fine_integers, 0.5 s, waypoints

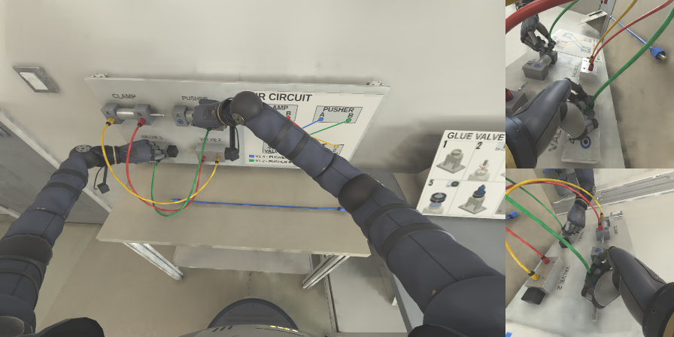R 616 142 261, 64 8 -76, 4 99 14, 3, tips 19 34 106, 19 58 108, 7 46 62, -10 43 56, -22 41 51. L 629 355 104, 63 -29 -72, 4 94 -34, 4, tips 19 -33 107, 19 -58 108, 7 -45 63, -10 -43 56, -22 -42 51. Base. Camera 124 2 652, 64 1 -77, 2 -100 0
61627,14200,26131,1052,24381,1523,283,1870,3398,10562,1858,5792,10759,659,4568,6240,-1009,4315,5602,-2231,4149,5106,62867,35539,10391,-1033,24201,-4483,353,1862,-3311,10681,1856,-5825,10810,672,-4503,6270,-993,-4310,5560,-2233,-4217,5085,0,0,0

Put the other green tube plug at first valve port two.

61397,14310,26051,1051,24435,1316,952,1797,2854,10504,1784,6315,10735,661,4565,6242,-988,4212,5596,-2196,4145,5113,62572,35692,10298,-1139,24205,-4456,981,1830,-2785,10800,1789,-6280,10843,674,-4502,6193,-1023,-4237,5577,-2200,-4214,5106,-5,0,6
